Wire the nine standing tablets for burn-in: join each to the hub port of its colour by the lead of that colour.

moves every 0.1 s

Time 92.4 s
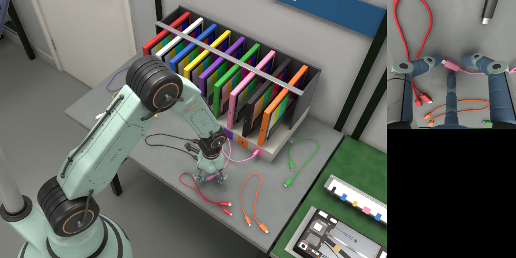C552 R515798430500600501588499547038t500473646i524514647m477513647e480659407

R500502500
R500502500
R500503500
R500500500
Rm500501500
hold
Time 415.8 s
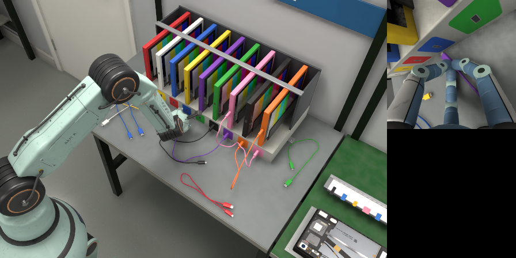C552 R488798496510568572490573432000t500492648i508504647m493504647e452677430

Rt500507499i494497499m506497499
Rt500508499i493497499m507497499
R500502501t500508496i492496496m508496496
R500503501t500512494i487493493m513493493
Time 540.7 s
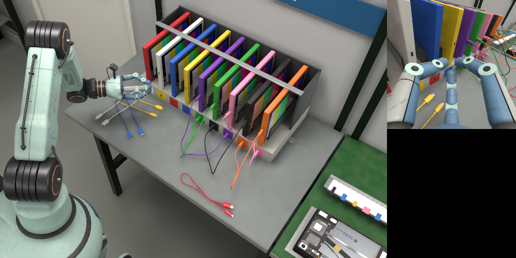C552 R459759501599508512509535407014t500486647i513507647m487508647e403672463

R497507495513513502500
R497507496513512502500
R497508496513512502500
R497508496513512502500
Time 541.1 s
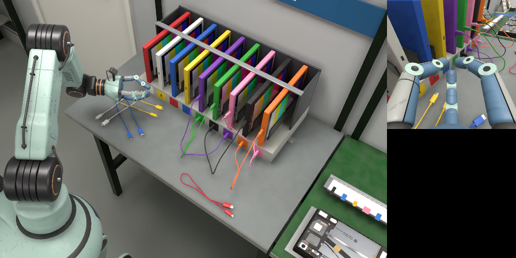C552 R458762499599510495491552415014t500486647i513507647m487508647e402677465

R497507496513512502500
R496507496513512501500
R496507496513512501500
R497507496512512502500
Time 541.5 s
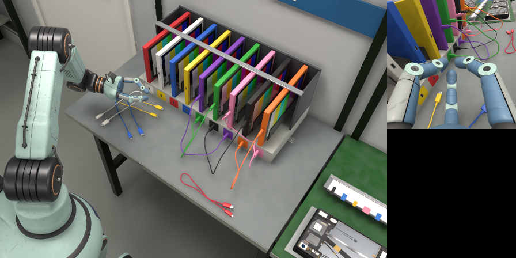C552 R456765496597515480475568431014t500486647i513507647m487508647e402680467

R497508496512513502500
R497508496513513501500
R497507497512513501500
R497507497512513501500
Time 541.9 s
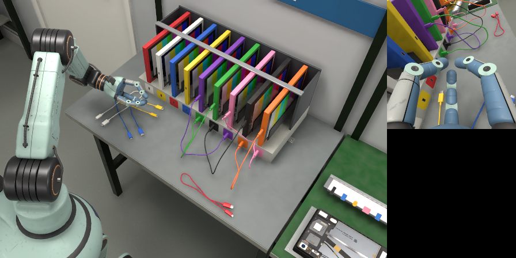C552 R454769494591522465462578451014t500486647i513507647m487508647e403683468

R497508497512513501500
R496508497512513501500
R496507497512513501500
R497507498512513501500
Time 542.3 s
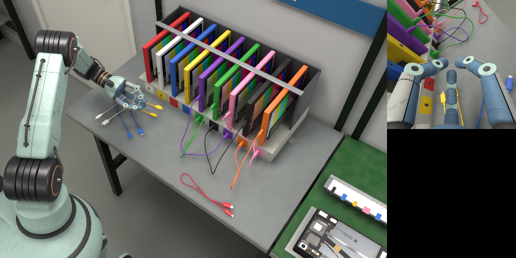C552 R452772493583531453454585474014t500486647i513507647m487508647e404685469

R497508498512513500500
R497508498511514500500
R496508498512514501500
R496507498512514501500
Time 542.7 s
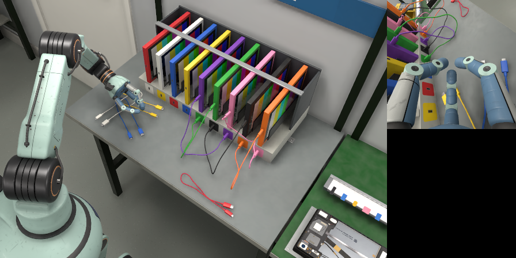C552 R451776491572540443451587499014t500486647i513507647m487508647e407686469

R496507499511514501500
R497508499510514500500
R497508499510514500500
R497508500511514500500
